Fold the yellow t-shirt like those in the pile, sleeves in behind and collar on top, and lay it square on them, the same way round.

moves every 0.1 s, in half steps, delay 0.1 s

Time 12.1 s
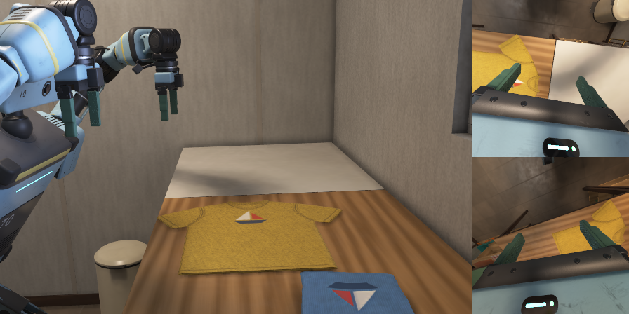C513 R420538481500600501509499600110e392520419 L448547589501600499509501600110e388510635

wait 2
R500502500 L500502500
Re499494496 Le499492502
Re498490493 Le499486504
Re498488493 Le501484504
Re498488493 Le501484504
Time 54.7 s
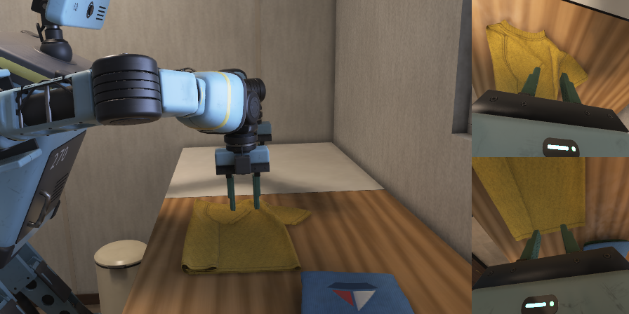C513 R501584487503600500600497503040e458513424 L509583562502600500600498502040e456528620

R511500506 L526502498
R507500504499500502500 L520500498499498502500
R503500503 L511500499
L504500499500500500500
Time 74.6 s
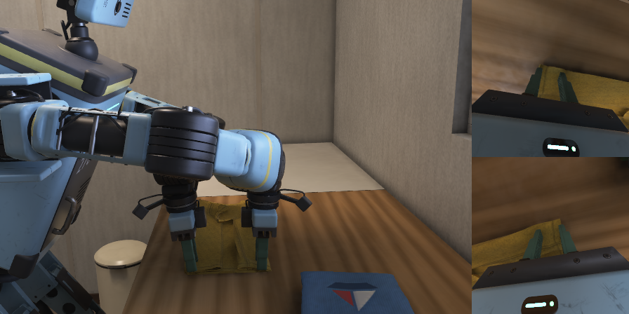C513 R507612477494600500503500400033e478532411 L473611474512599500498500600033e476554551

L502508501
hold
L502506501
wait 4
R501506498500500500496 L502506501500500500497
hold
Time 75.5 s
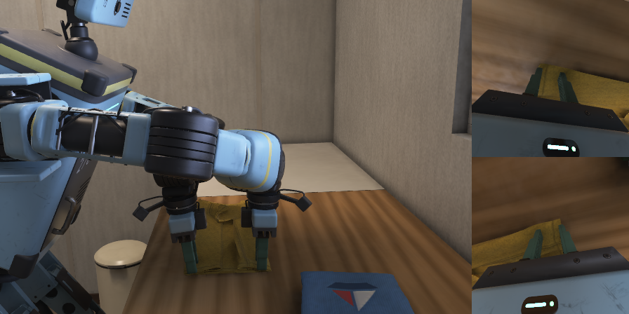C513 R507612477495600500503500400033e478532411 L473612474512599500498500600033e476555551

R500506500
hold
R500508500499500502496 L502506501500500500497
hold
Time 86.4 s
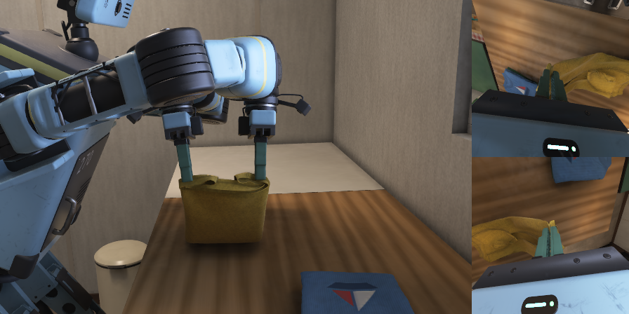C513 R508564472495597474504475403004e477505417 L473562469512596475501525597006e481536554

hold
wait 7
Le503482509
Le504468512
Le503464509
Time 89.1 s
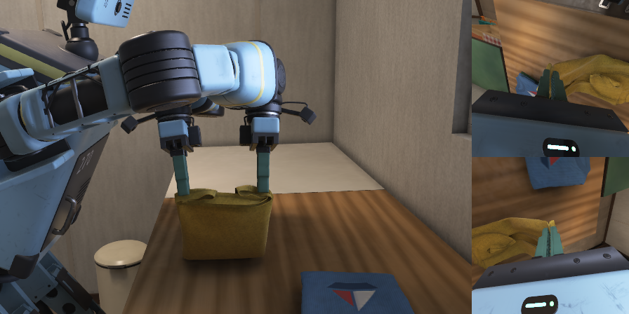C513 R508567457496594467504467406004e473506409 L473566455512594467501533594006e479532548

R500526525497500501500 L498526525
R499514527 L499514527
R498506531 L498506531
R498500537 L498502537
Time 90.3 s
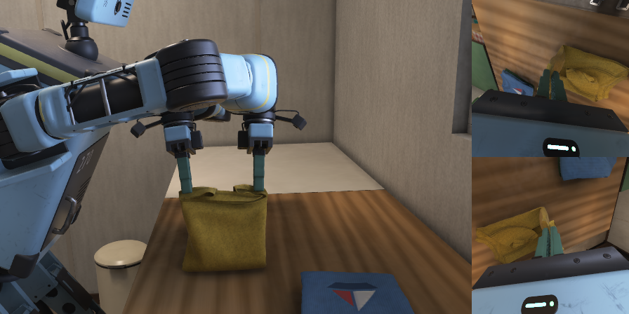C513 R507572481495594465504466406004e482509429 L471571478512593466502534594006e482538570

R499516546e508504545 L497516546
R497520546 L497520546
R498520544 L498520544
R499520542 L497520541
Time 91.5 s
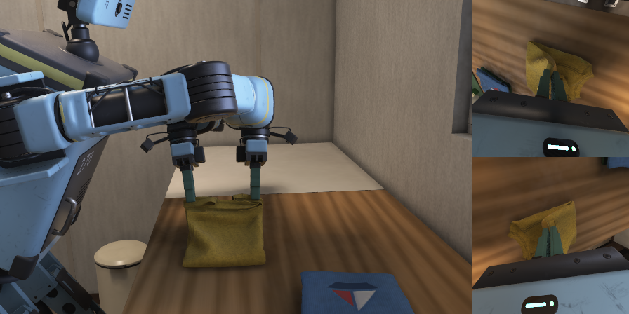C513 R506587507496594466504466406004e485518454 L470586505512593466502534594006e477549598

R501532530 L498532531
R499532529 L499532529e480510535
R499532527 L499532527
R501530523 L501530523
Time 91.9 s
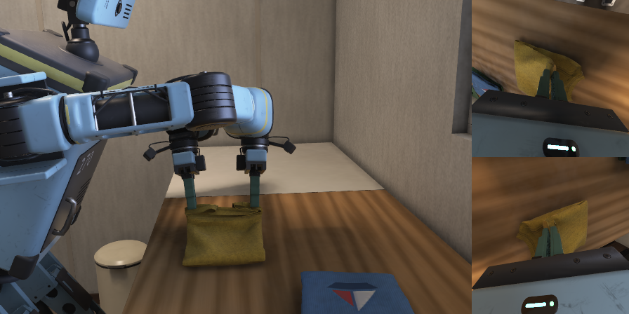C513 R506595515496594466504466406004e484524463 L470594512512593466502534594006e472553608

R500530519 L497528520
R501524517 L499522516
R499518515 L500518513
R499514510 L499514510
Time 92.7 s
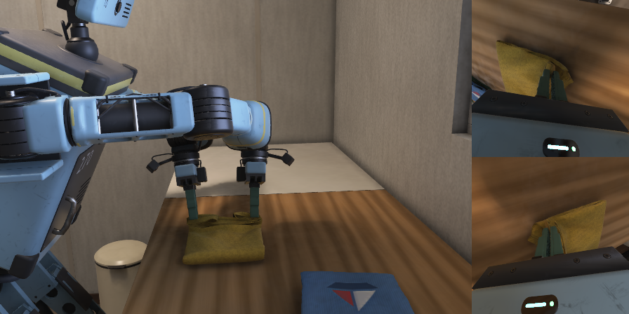C513 R506602520496594466503466406004e483529469 L470601517512593466502534594006e468557613

hold
hold
R499504502498498499500 L499504504498500499500
R500508506496498501500 L500508506496500499500
R499512510 L499510508496500501500
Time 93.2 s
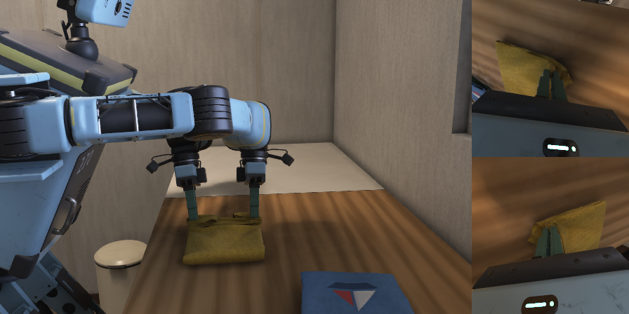C513 R506603521496593465504465407004e483530471 L470602518513593465502535594006e466557614

R499512510496500499500 L499510510
R499510508496500499500 L499510510496500501500
R498508506496500499516 L499510508496500499514
R499506504
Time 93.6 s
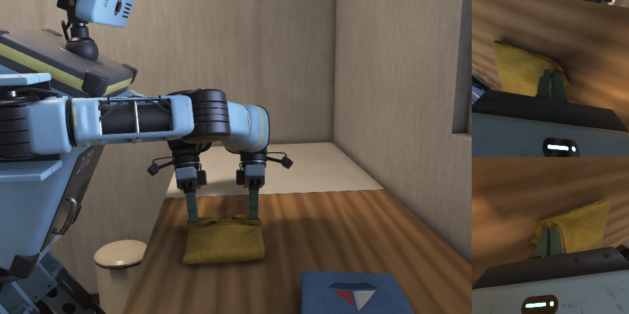C513 R505605523496592462504462408012e482532474 L470604520512592462502538593008e464559618

hold
hold
L500500500
R501500504502500501500 L499500504502500501500
R501498511504500501500 L499498510
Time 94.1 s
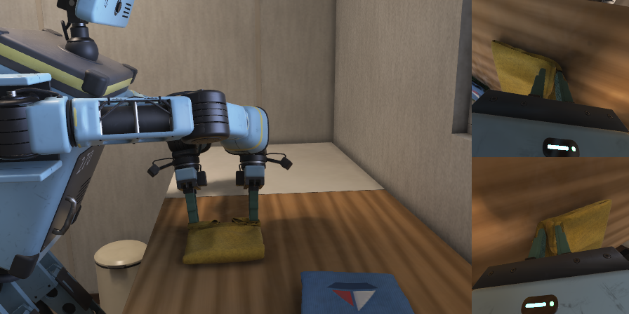C513 R505606523496592462504462408020e481532475 L470605520513592463502537593020e463559618

R499496516504500501500 L499496515504500499500
R498494518506500500500 L500494519506500500500
R500490519509500499500 L501490522508498501500
R500486519509500499500 L501484522508498501500
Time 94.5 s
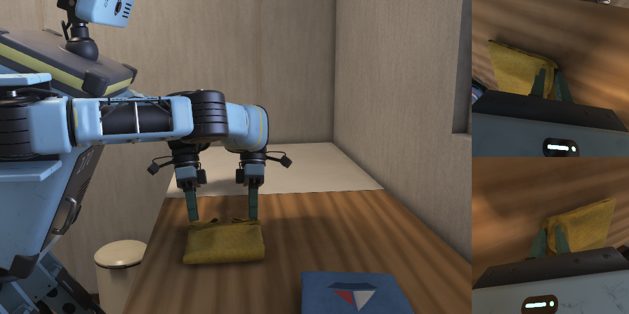C513 R505605526496594466504466406020e481531476 L470604524512593466502534594020e463556620

R499482515510500501500 L499482515510498501500
R499478508510500501500 L499480508511498499500e520476485
R502472501513500500500 L500472500513500500500
R501466496515502501500 L499466496515500501500
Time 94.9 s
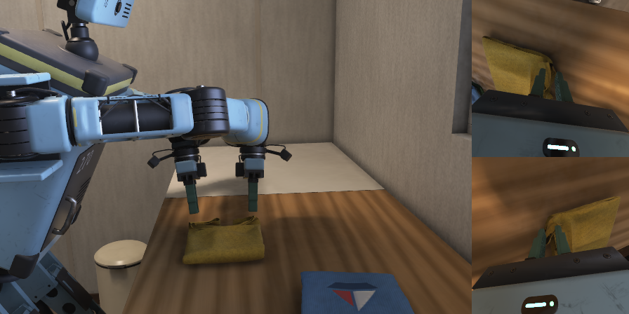C513 R505601529496596472504472404020e482530474 L470600526513595472501528596020e465553619

R499464489515502501500 L501462490515498501500
R501464485513500500500 L500464487515498501500
R501470484511500499500 L501472484512498502500
R501480479510500501500 L501480479510498501500
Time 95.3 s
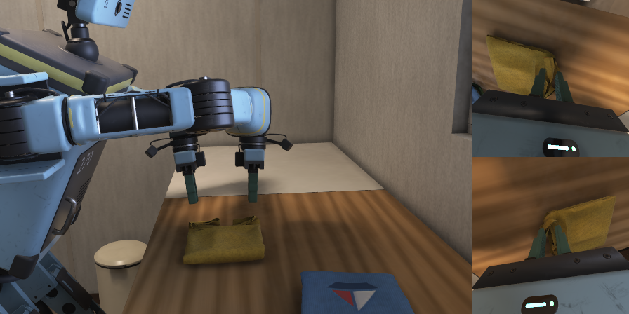C513 R505593527496598482504482402020e484525465 L470592525513598483500518598020e472547610

R501486473508500501500 L501484473508500501500
R501488466508500501505 L501488466506500500505
R501490460506500502500 L501490460506500500500
R501492454506502502509 L503490454506500500505
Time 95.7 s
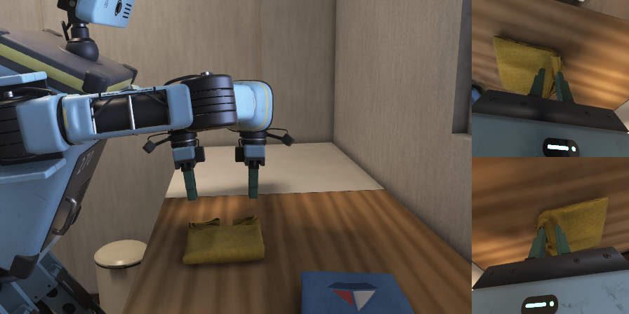C513 R505589520496599490504490401025e486522452 L470588518512599490499510599025e478544597

R503494448506502500500 L503492448506498500500
R503494446506500500505 L502494444504498499505e516486434
R502496450 L501496448504500499500
R500498456504500501505 L502498456504500499505
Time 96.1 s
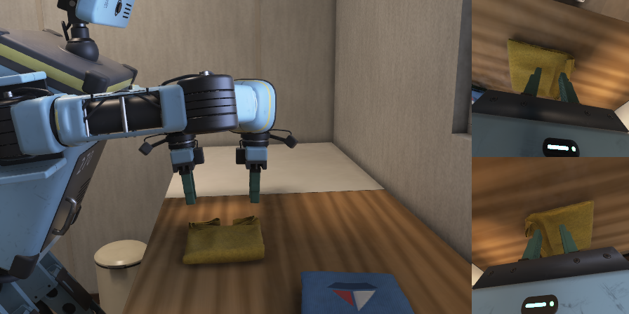C513 R506588511495600494503494400036e486522441 L470587508512599494498506600035e481542586

R501498466 L500500468
R502498475502500501500e496494475 L499500477
R500500487e497494489 L500500487500500500500
Re499494497
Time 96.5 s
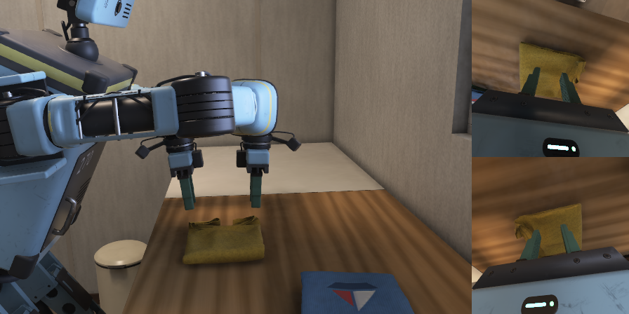C513 R506587503495600496503496400041e485521433 L470586500512599496498504600040e482541577

hold
L500500500
R499500502500500500474 L500500500500500500474
R501502504502500501500 L501502504502500501500
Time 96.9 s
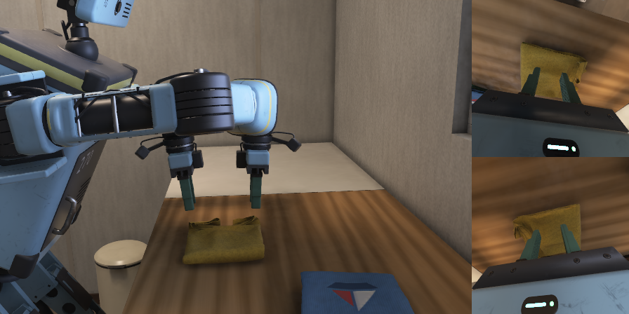C513 R506587502495600496503496400041e484520432 L470586500512599496498504600040e482541576

R501508511504500499500 L501508511504500499500
R499514516506502500500 L501514517506500500500
R497518522506502500500 L502518520508500501500
R498522525509500499500 L503524522508498501500
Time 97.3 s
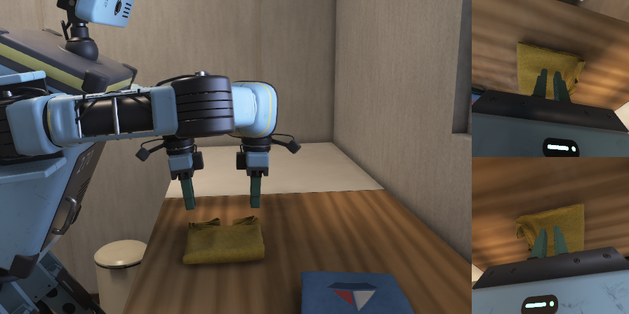C513 R506589504495600499503499400015e485522433 L470588502512599499498501600014e482541577

R498526525511500499500 L503526522508498501500
R497528520510500501500 L501526522511500499500
R498528518508500501500 L500528519511500499500
R499530515509502499500 L499530515510500501500
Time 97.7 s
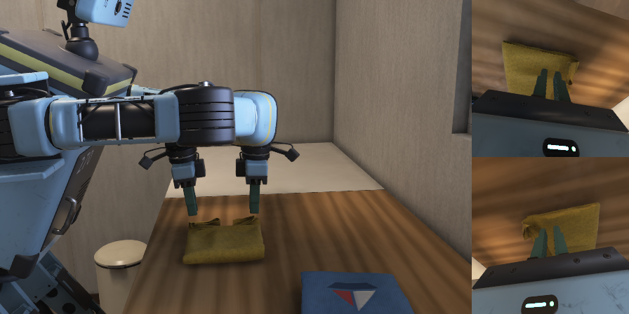C513 R505595510494600506502507400015e485527434 L471594507512599507497493600014e482544578

R500532513511502499500 L500532513510498501500
R499534508 L499532508
R500534506504500499500 L500534506503500499500
R499534508 L500536506502500501500
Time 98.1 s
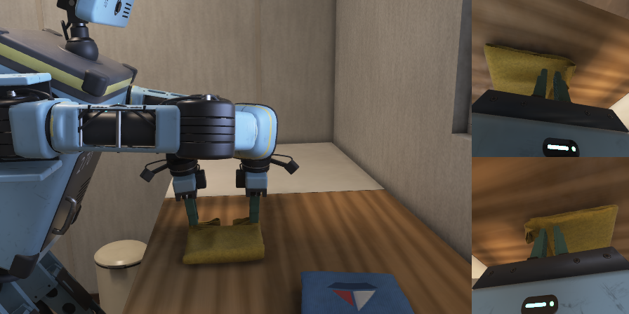C513 R505602512495599512501512401015e485532434 L471601509512598513496488599014e481547578

R500534506502500501500 L499536504502500501500
R499528502502500501500 L499528502
R500518500 L500518500
R500510500 L500508500
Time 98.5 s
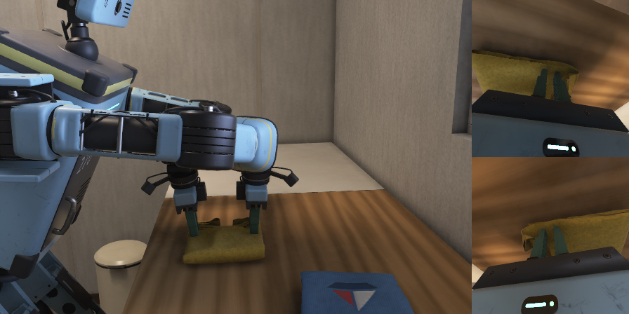C513 R505608514494599514501514401015e485535434 L471608510512598514496486599014e480550578

hold
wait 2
L500500500
L500502500
hold
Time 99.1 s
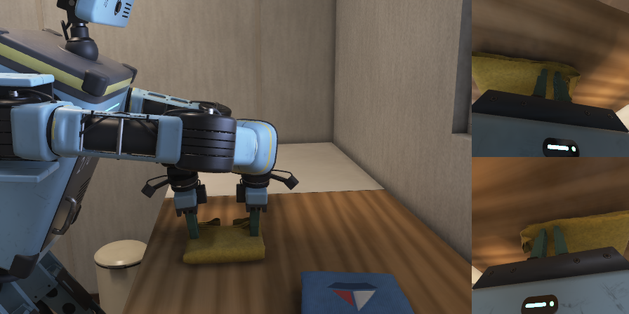C513 R505609514495599514501514401015e485536435 L471609510512598514496487599014e480550578

hold
L500502500
hold
R499500502500500500507 L501502503500500500507
R501500504 L500500506
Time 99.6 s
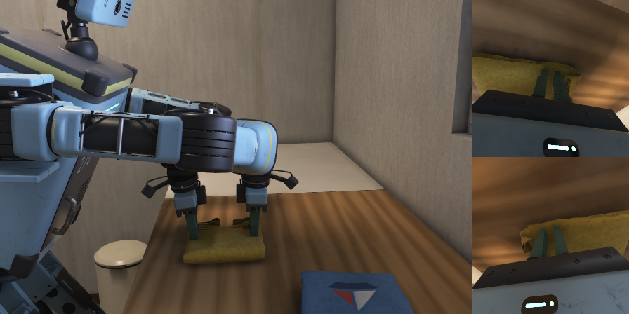C513 R505609514495599514501514401015e485536435 L471609510512598514496487599014e480551578

R501500509500500500513 L499500508500500500512
R499500508 L501500509
R499500508500500500508 L501500509500500500507
R501500511 L499500510
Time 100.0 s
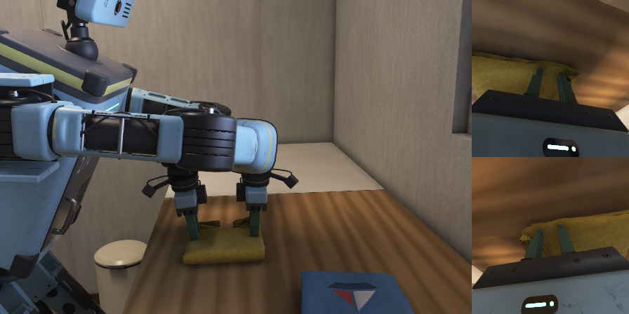C513 R505609515495599514501514401029e485536436 L471609512512598514496487599030e480551580

R501500509500500500507 L499500510502500501508
R499500508 L499502508
R499500508500500500508 L501500509500500500507
R499500510 L501500509
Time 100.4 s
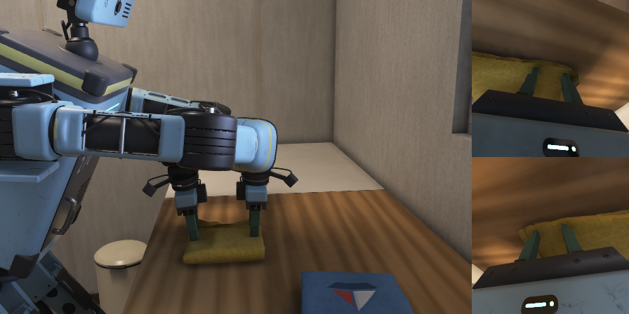C513 R505609517495599513501513401044e485536438 L471609514512598514496486599045e480551581

R501500511500500500508 L499500508500500500508
R501500509 L499500508
R500500506502500501507 L499500508500500500508
R499498508 L499500508
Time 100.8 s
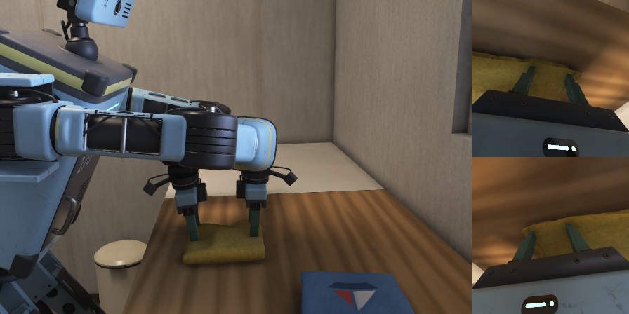C513 R505609519495599513501513401066e486536440 L471609516512598514496486599066e479550584

R501498509500500500508 L499500508500500500507
R501500511 L501500511
R499500510501500498507 L501500511500500500508
R499500508 L499500508
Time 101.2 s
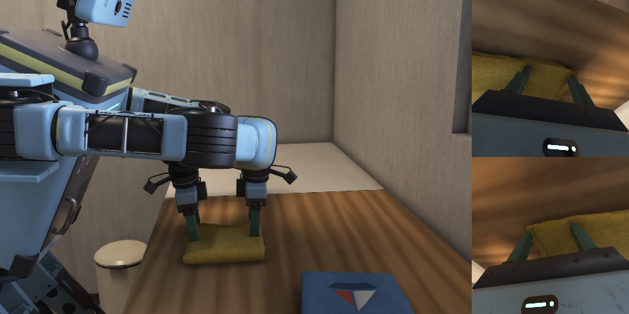C513 R505608521494599513501514401075e486536441 L471609518512598514496486599075e479550585

R500500506 L500500506
hold
hold
hold
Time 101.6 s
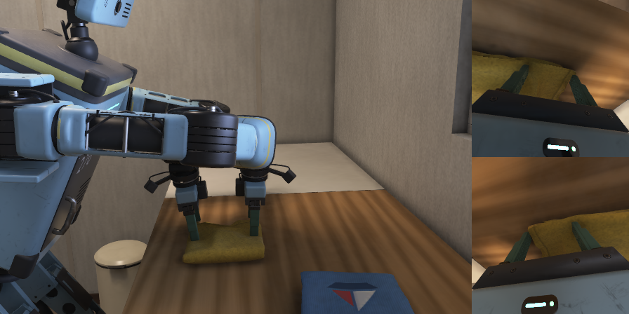C513 R505608522495599514502514401082e486536442 L471609519512598514496487599082e479550587

hold
R500492500 L500494500
R498484499 L501484498501500498500
R497476497501500496500 L501474496
R494472492 L502468494501500496500
R496470488499500496500 L503468491e511462487
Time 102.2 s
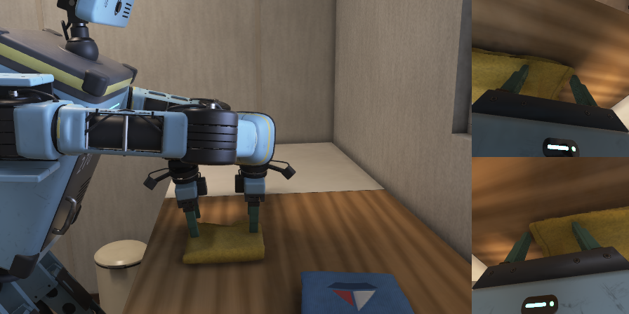C513 R504605522496599514502514401082e486534441 L471606519513598514496486599082e480549586

R497474482499500496494 L503472486501498496493e513452479
R499482472501500496500 L504478476e510466470
R500488462503500499487 L503482465503500499486
R503490454 L502486456
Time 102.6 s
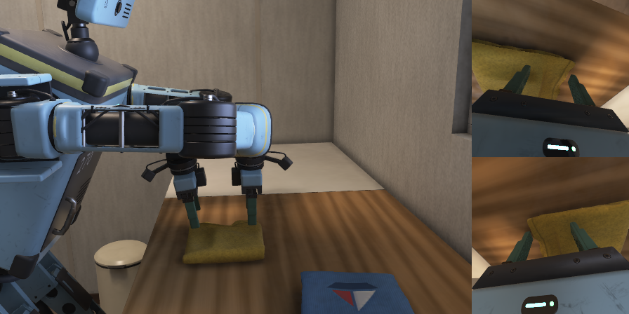C513 R503600518499599514502514401076e485531436 L471600515515598515495486599075e482541582

R503492448502500501493 L501490448500500500493
R501494446 L499494445
R501496446500500500493 L501496446502500501493
R500500449 L503498448
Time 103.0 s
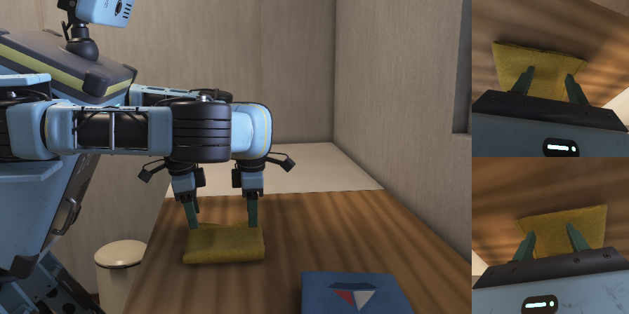C513 R504598507500599516502516401061e483530425 L472597505515598516495485599061e482540571

R499502451502500501493 L502500450500500500493
R501506454 L501504454500500500500
R501508454500500500493e484498461 L501508454500500500493
R501512454499500502500e483498463 L501512454
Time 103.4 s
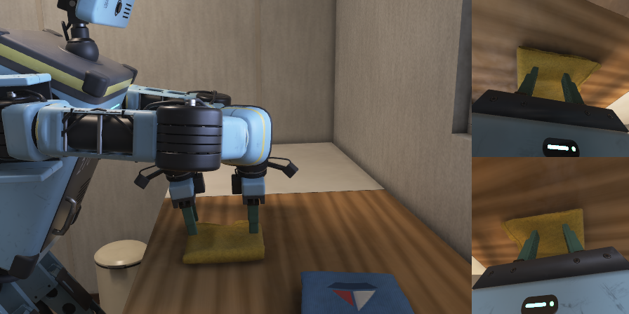C513 R504598496500599517502517401047e480530415 L472597494515597517495484599047e481541560

R500514456501500503493e482502465 L503514454503500499493
R501516460502500501500 L503514461
R501514465 L501514466
R500510475 L500512475
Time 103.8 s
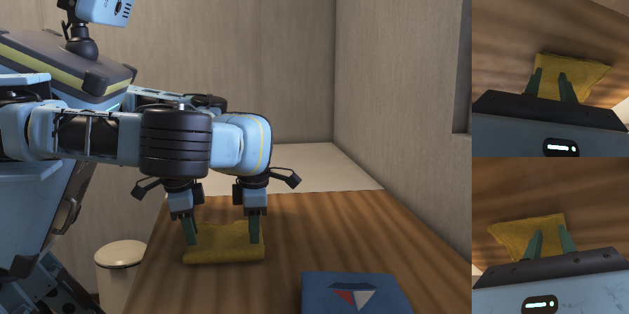C513 R504601486499598518502518402033e476531407 L472600484515597518495482598033e479542550

R499508485 L499508483
R501504492
L501500498
hold
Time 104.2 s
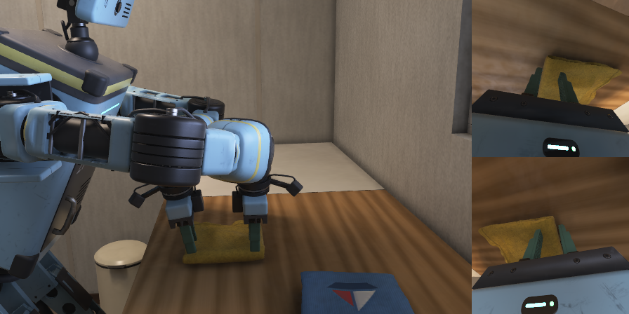C513 R504603482499598518502518402033e474531404 L472602480515597518495482598033e477543546

hold
R500506500 L500506500
R500512500 L501512498
R500518500 L501518498
